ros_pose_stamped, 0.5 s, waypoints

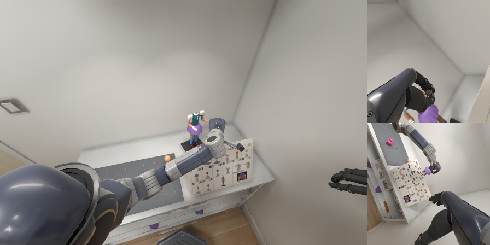R 358 -364 493, 30 -17 -94, 51 86 0, 96, tips 15 -12 123, 21 106 124, 4 106 125, -13 107 122, -28 104 102. L 626 25 357, 56 11 -82, -83 0 -56, 5, tips 15 -34 124, 25 -52 126, 6 -56 125, -10 -43 56, -22 -42 50. Base. Camera 111 28 848, 69 27 -68, 36 -93 0
right_pose: {position: {x: 0.3584, y: -0.3638, z: 0.4932}, orientation: {x: 0.258, y: 0.950, z: -0.043, w: 0.168}}
right_gripper: {position: 0.0960}
right_thumb: {thumb_x: 0.0150, thumb_y: -0.0121, thumb_z: 0.1231}
right_index: {index_x: 0.0211, index_y: 0.1057, index_z: 0.1242}
right_middle: {middle_x: 0.0040, middle_y: 0.1063, middle_z: 0.1253}
right_ring: {ring_x: -0.0125, ring_y: 0.1067, ring_z: 0.1216}
right_little: {little_x: -0.0281, little_y: 0.1044, little_z: 0.1022}
left_pose: {position: {x: 0.6260, y: 0.0253, z: 0.3572}, orientation: {x: -0.686, y: 0.665, z: -0.171, w: 0.242}}
left_gripper: {position: 0.0055}
left_thumb: {thumb_x: 0.0146, thumb_y: -0.0336, thumb_z: 0.1243}
left_index: {index_x: 0.0246, index_y: -0.0517, index_z: 0.1258}
left_middle: {middle_x: 0.0059, middle_y: -0.0563, middle_z: 0.1249}
left_ring: {ring_x: -0.0102, ring_y: -0.0429, ring_z: 0.0560}
left_little: {little_x: -0.0219, little_y: -0.0417, little_z: 0.0505}
base: {forward: 0.0000, left: 0.0000, turn_left: 0.000}

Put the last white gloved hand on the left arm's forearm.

right_pose: {position: {x: 0.3581, y: -0.3643, z: 0.4932}, orientation: {x: 0.264, y: 0.949, z: -0.044, w: 0.165}}
left_pose: {position: {x: 0.6841, y: 0.0692, z: 0.3572}, orientation: {x: -0.666, y: 0.584, z: -0.152, w: 0.438}}
left_gripper: {position: 0.0000}
left_thumb: {thumb_x: 0.0173, thumb_y: -0.0460, thumb_z: 0.1209}
left_index: {index_x: 0.0227, index_y: -0.0458, index_z: 0.1236}
left_middle: {middle_x: 0.0062, middle_y: -0.0515, middle_z: 0.1229}
left_ring: {ring_x: -0.0106, ring_y: -0.0423, ring_z: 0.0558}
left_little: {little_x: -0.0212, little_y: -0.0409, little_z: 0.0512}
base: {forward: 0.0001, left: -0.0001, turn_left: 0.000}
